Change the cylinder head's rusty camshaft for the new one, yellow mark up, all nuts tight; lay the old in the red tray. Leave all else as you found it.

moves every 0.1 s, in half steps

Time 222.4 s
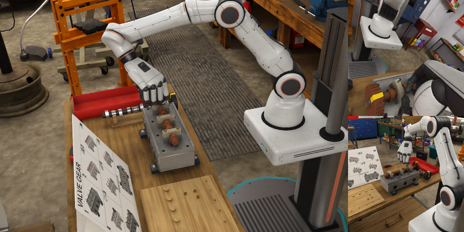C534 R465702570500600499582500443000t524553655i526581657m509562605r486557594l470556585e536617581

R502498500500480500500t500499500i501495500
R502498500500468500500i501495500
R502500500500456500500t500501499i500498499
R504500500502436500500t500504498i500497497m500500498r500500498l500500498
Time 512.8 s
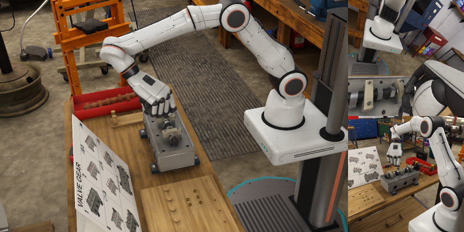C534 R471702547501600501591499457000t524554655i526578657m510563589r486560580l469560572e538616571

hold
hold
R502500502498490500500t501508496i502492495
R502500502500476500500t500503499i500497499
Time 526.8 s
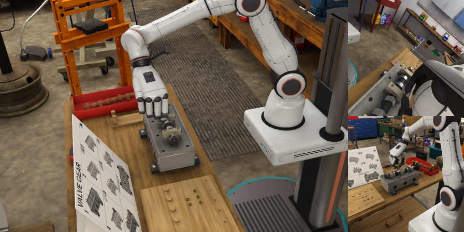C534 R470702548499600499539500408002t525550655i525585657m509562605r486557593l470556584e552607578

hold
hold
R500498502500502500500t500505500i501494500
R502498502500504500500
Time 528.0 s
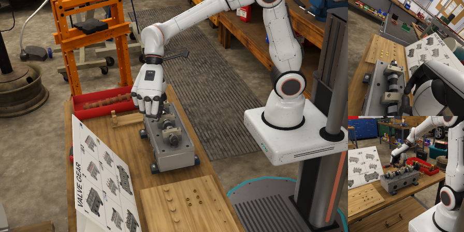C534 R470702548501600500470500405000t524553655i526578657m509561600r486557589l470556580e570600579

R506498502500576504500i502488494r500501496l500501497
R506498502502572504500t502513493i502488493m500500496r500501496l500501497
R506498500502564504500
R504498500502554504500t502514493i502487493m500501497r500501497l500501497
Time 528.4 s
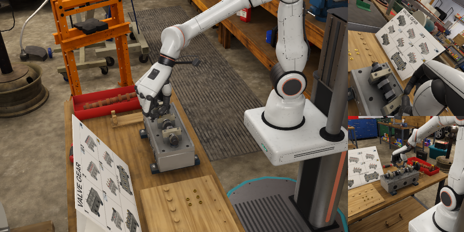C534 R470702549501600499425500434000t524553655i526578657m509562595r486558584l469558576e586597579

R504498500500548502500t503515492i503486492m500501497r499501497
R504498500500544502500
R504498500502540502500t503516491i503485491m500501497r499502498l500501498
R506498498502536500500
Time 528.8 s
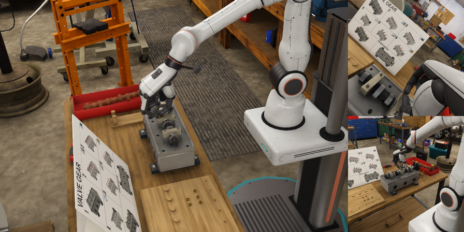C534 R471702549501600499407500463000t524554655i526578657m509563591r485559581l469559574e593597579

R504498498502534500500
R504498500502534502500
R504498500502534502500m500501499r500501499
R504498498502534500500
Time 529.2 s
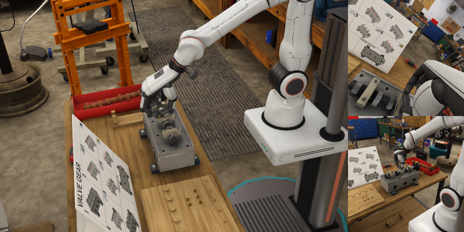C534 R471702549500600499401500489000t524554655i526578657m509563590r485560580l469559573e596597579

R502498498502536500500
R502498498502540500500
R504498498500546500500
R504498498500552500500
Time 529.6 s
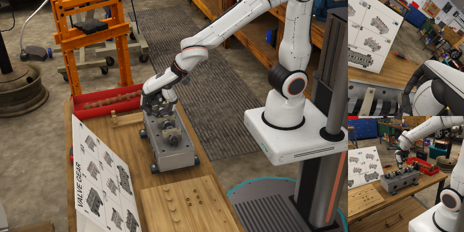C534 R471702549500600499402500520000t524554655i526578657m509564589r485561580l469559573e594597579

R504498498502564500500
R504498496504578500500
R506498494502582500500
R504500494502584498500
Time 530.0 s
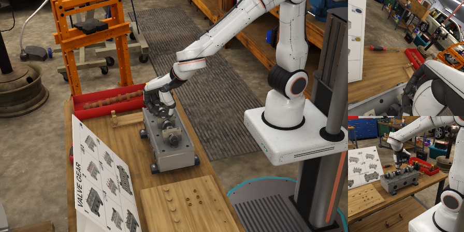C534 R472702549499600499422500563000t524554655i526578657m509564589r485561580l469559573e585597575

R504500494502584498500
R502500494502584498500
R502500494500584498500
R500500494500584498500
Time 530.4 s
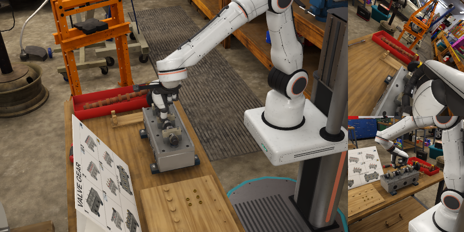C534 R473702549499600499483500599000t524554655i526578657m509564589r485561580l469559573e568602565

R500500496500582498500
R500500496500582498500
R498500496498584498500
R498500496498584498500
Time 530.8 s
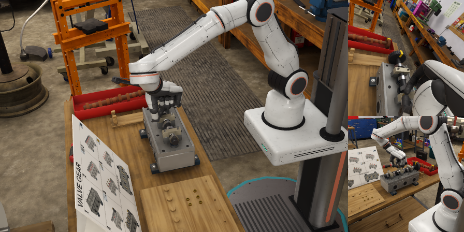C534 R473702548499600500546501589000t524554655i526578657m509564589r485561580l469559573e552609559

R498500498498582498500
R498500498498584498500
R498498498498584500500
R498498500500584500500
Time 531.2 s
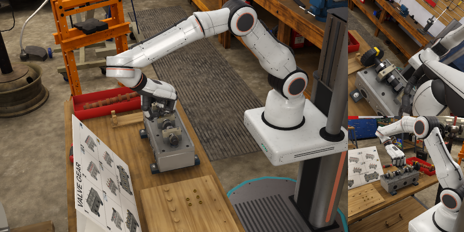C534 R472702547500600500590500544000t524554655i526578657m509564589r485561580l469559573e540616561

R498498500498584500500
R498498500498584500500
R498500502498582500500
R498500502496578500500
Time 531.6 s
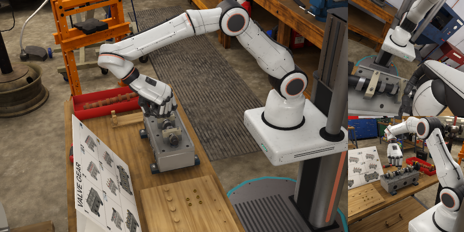C534 R471702547500600501598500482000t524554655i526578657m509564589r485561580l469559573e536618567

R500498502496548502500
R500498502496516502500
R502498502498502502500
hold
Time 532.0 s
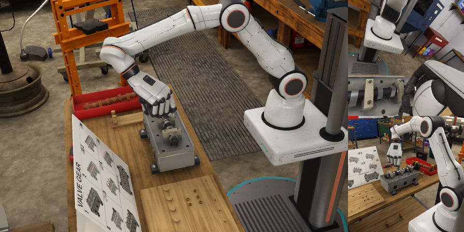C534 R471702547501600500592499461000t524554655i526578657m509564589r485561580l469559573e538616570

hold
Rt502512494i502488494
Rt501504498i501496498
R502496502t500499500i500501500
R502494502t500498500
R502486502t500497500i500502500
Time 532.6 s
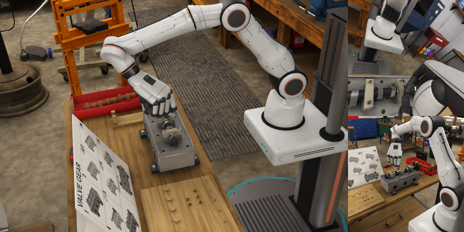C534 R471702547500600500592500461000t524553655i526579657m509564589r485561580l469559573e538616571

R502476500500498500500t500496500i499505500m500499502r500499501l500499501
R506464490500484500500m500499507r500499502l501497504
R514458478500464500500m500499508r500497509l500499504
R524472460500436500500m499500509r500500507l501498508
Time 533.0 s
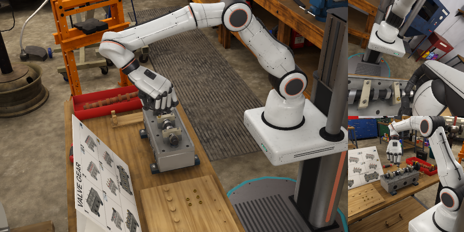C534 R472695545499600499597500474002t524550655i525583657m509563595r486559583l469557576e539615569

R532490444502414500500m499500503r500499504l501499506
R536502436504402498500m500500503r500500503l501500504
R538502434504398498500m500500503r500500503l501500502
R540502434502396498500r500500503l501500503
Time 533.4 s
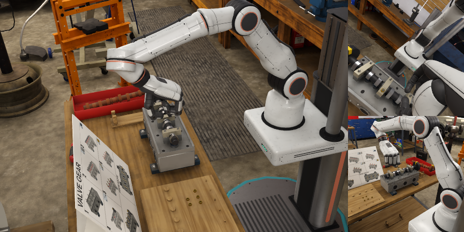C534 R479694532499600499590501543002t524549655i525584657m509563600r486558590l469557582e545614557

R538502438502396498500m500500503r500500503
R536502440502398500500m500500503
R536500438502396500500m500500503r500499502l500499501
R536498440502398500500
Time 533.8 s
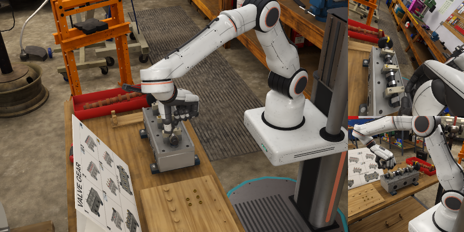C534 R487694518500600499532500595002t524549655i525584657m509562604r486558592l470556584e559609550

R534498440500398500500m500500502
R532502442498398500500
R532508446498398500500
R526520458498406502500
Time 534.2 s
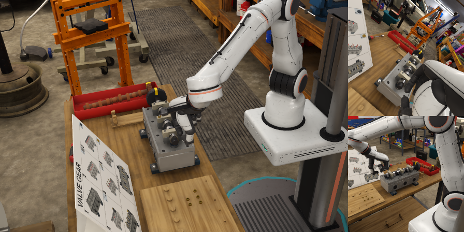C534 R494696505501600501456500590002t524549655i525584657m509562605r486558593l469555585e574602555

R518532468498414502500
R514542474496418500500
R512544478496422500500
R512544482496424502500
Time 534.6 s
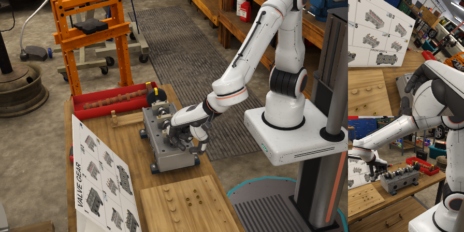C534 R497705499501600501411500546002t524549655i525584657m509562605r486558593l469555585e583599564

R512546482496426502500
R510544482496426500500
R510544482496428500500
R508542482494430500500
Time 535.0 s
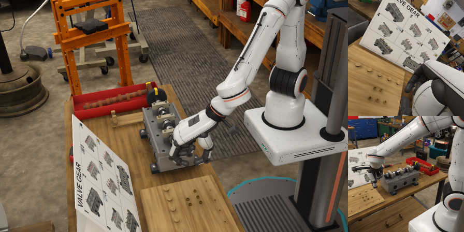C534 R499715494500600502401501490002t524549655i525584657m509562605r486558593l469555585e586597570

R510542482494432500500
R506546486496446500500
R504552492496462500500
R502540498496480500500
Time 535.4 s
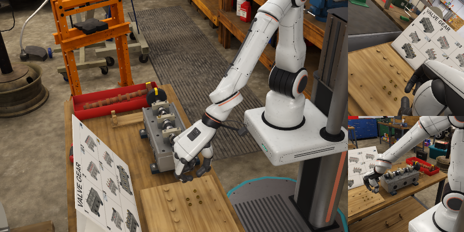C534 R500726490500600501414501450002t524549655i525584657m509562605r486558593l469555585e583598569

hold
R498500504
hold
hold
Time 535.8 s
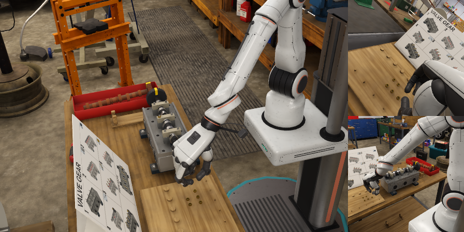C534 R500728490500600500415500448002t524549655i525584657m509562605r486558593l469555585e582598568

R500498502
R500500500500496500500
R500506500500488500500
R500510498498482498500
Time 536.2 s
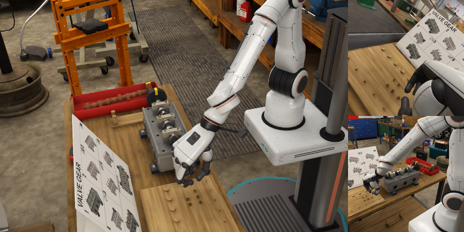C534 R500728489500600500417500444002t524549655i525584657m509562605r486558593l469555585e581598568

R500510500498484498500
R500508500500486500500
R502506500500488500500
R500504500498490500500
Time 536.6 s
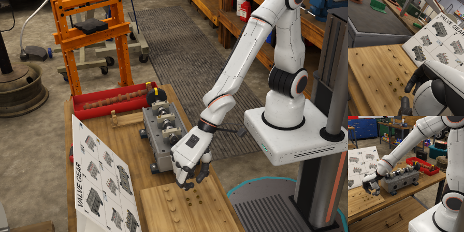C534 R500731489501600500424501435002t524549655i525584657m509562605r486558593l469555585e579599567

R498504500498492500500
R500504500500492500500
R502504500500490500500
R502506500498490500500
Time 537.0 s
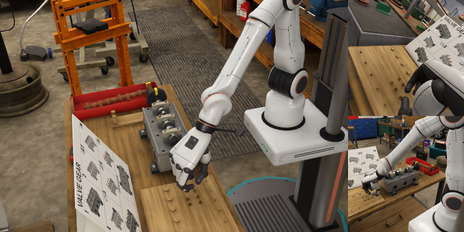C534 R500732489500600500429501430002t524549655i525584657m509562605r486558593l469555585e578599566

R500508500498490500500
R500510500500490500500
R500512498500492500500
R502516500500494500500
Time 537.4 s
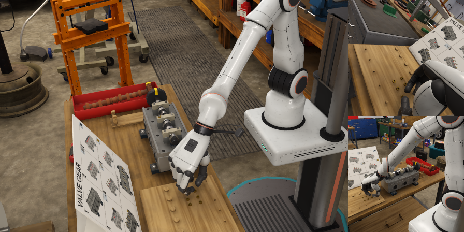C534 R500735488500600500434500425002t524549655i525584657m509562605r486558593l469555585e575600564

R502516502
R500510502
R500504502
hold
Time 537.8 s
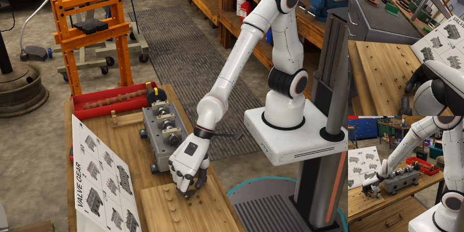C534 R500738488501600500435501424002t524549655i525584657m509562605r486558593l469555585e574600563

Ri500500499
hold
Rt500504500i500495500
Rt500505500
hold
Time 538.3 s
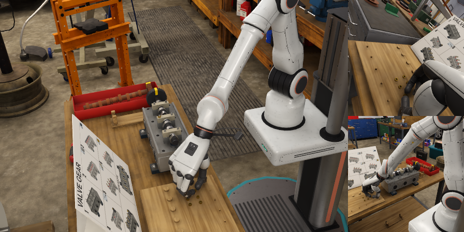C534 R500738488501600500435500424000t524552655i526581657m509562605r486558593l469555585e574600563

Rt500504500i501494500
Rt500503500
Rt500499499i500499499
Rt501501498i500498498m500500497r500500498l501501498
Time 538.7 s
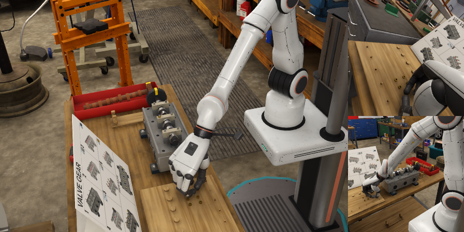C534 R500737488500600500435500424000t524553656i526578658m509562605r486558593l469555585e574600563

Ri500499498m500499495r500500496l501501496
Rt501504499i501497499r500500496
Rm500500496r500500496l501501496
R500496502i500497499m500501497r500501497l500501497
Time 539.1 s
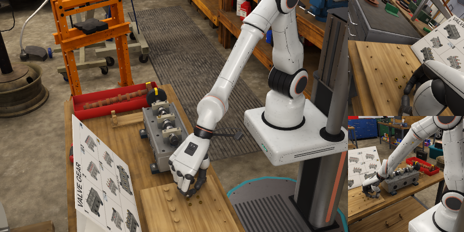C534 R500737488500600500435500424000t524553655i527578657m509561600r486558589l470556581e574600563

R502486500m500501497
R498474502498498500500r500501498
R490458506498494502500
R476442512500486500500
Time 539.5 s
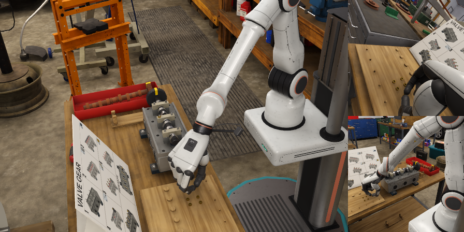C534 R499732488500600499436499423000t524553655i526578657m509562597r486559586l469557579e576599566

R456428518500476498500
R440420524500468498500
R432414528500462500500
R432416528500460500500
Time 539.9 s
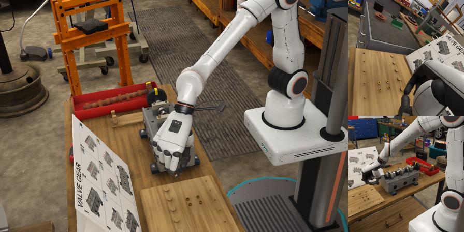C534 R487715493499600499456499410000t524553655i526578657m509562597r486559586l469557578e575599569

R432416528500462498500
R432418532500462498500
R434428548500458498500
R440446566500456498500
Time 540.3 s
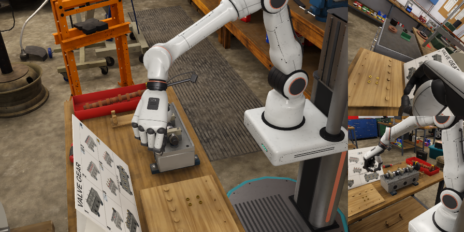C534 R473698500499600499485499401000t525554655i526578657m509562597r486559586l469557578e565602569

R450472586500458498500
R462490600502460498500
R470498606502460496500
R484500606502460496500
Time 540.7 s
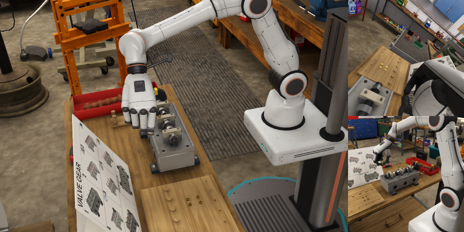C534 R464694520499600499516499401000t525554655i526578657m509562597r486559586l469557578e553607571

R514502604502460498500
R546500594502458498500
R568498584502460498500
R570500572502464496500
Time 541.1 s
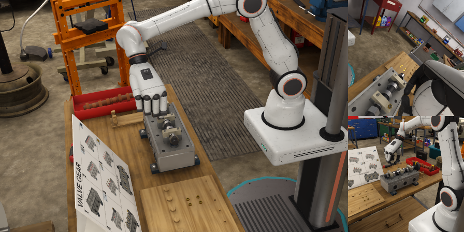C534 R472694541498600498545499411000t525554655i526578657m509562597r486559586l469557578e553606576

R560506558504470496500
R544512542504478494500
R526518524502488494500
R512520510502494496500
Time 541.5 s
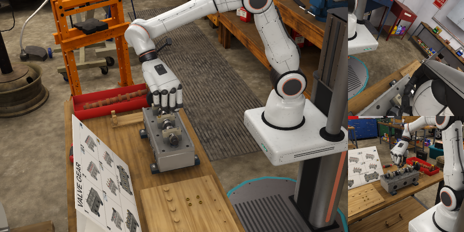C534 R481696550499600498559500419000t525554655i526578657m509562597r486559586l469557578e557604578

R506514502
hold
hold
Rt500504498
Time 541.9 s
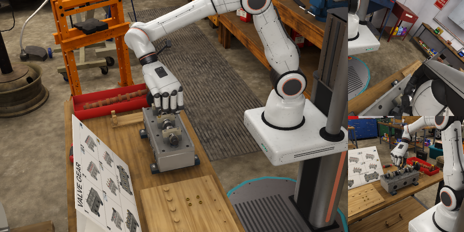C534 R482698550500600499560500420000t525554655i526578657m509562597r486559586l469557578e556605578

R500500500t501505497i501496498m500500498r500500499l501500498
R500502498m500500496r500501497l501501497
R502504498
R502506500t500505498m500501497r499501497l500501498
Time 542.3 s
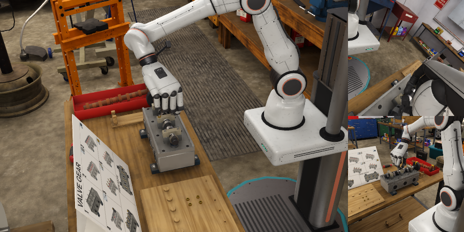C534 R482699550500600500560500420000t525554655i526578657m509562594r486559584l470558576e556605577

R502506500m500501498r499501498
R502506500l500500499
R502506502
R502506502
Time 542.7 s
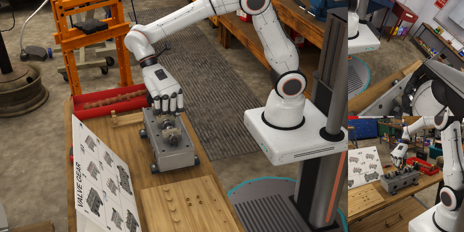C534 R481701550500600500560500420000t524554655i526578657m509563592r486560582l469558575e555605577

hold
R502498502t500501500i500496498m500500499
R500496502
hold
Ri501496498
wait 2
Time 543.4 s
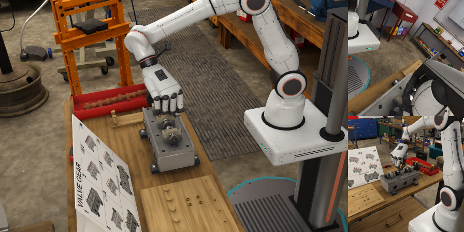C534 R482701550500600500560500420000t525558653i526577657m510563591r486560582l469558575e555605577

R500492502500502500500m500500501
R500484502500508502500t500497500i500501499m499499506r500498504l501498503
R498478506500532502500t500493501i499505500r500499505l501499505
R496474506500562500500t500493501i499508501m499499511r500498511l500499505
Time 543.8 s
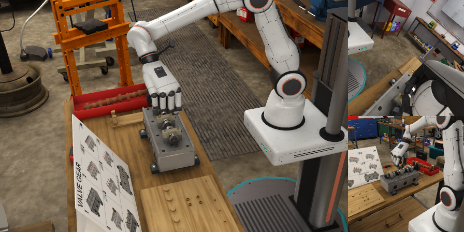C534 R481698550500600500545500411000t525553654i526579656m509562597r486558586l470557578e558604578

R496472508498582500500r500499508l500499503
R496472508498586502500m500500507r500499506l500500502
R498480506498556504500l501500502
R500490502500520504500m500500502l501500502
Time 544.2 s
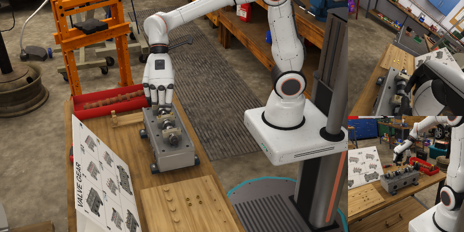C534 R480693551500600500498500400001t524550654i526584657m509562605r486557593l469556581e572599580

Rl501500502
Rl500500502
R504502500500498502500l500500502
R508516500500492500500
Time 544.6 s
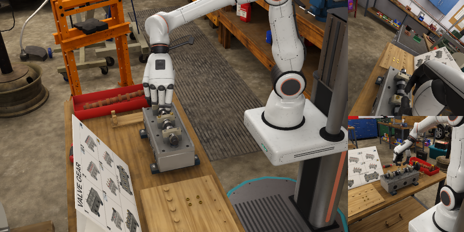C534 R480694551499600500499500400001t524550655i526584657m509562605r486557594l469556584e574599580

R512530498498484500500l501499501
R510530498498486500500
R506522498500492500500
R504516500
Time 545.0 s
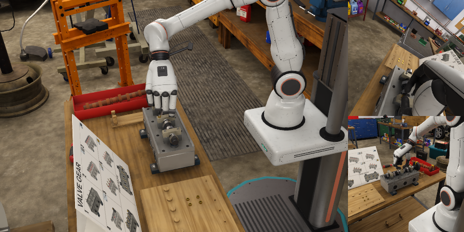C534 R481700551500600499507499400001t524550655i526584657m509562605r486557594l470555584e571600580

R502514500
hold
hold
hold
hold
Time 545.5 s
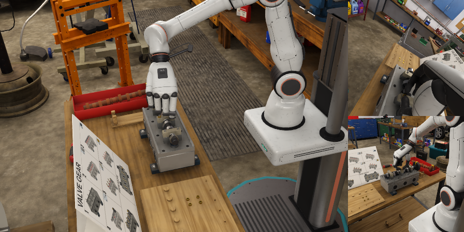C534 R481701551500600499507500400001t524550655i526584657m509562605r486557594l470555584e570600580

Rt500503500i500497499
Rt500505500i500494499
hold
Rt500499500i501495500
Ri501495500
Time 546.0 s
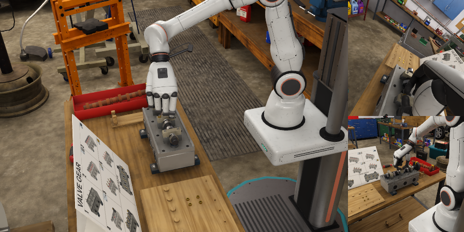C534 R481701551500600499507499400000t524553655i526579657m509561605r486557594l470555584e570600580

Ri500498500
Rt500503499i500498499m500500499r500500499l500500499
Rt500504499i500498498m500500496r500501496l500501497
Rt500505498i500497498r500500496l501500496
